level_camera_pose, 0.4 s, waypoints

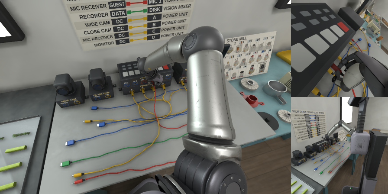R 43 551 525, -25 96 14, 94 20 27, 1, tips 14 29 90, 16 47 92, 6 38 52, -9 36 47. Base. Head -35 52. Camera 631, 0 79 62, 100 0 0
R511638381475596514594520527001t500500500i500500500m500500500r500500500 B500500500 E500500

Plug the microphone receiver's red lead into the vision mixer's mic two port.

R507638384475596514594521528000t504522484i506478480 E501500
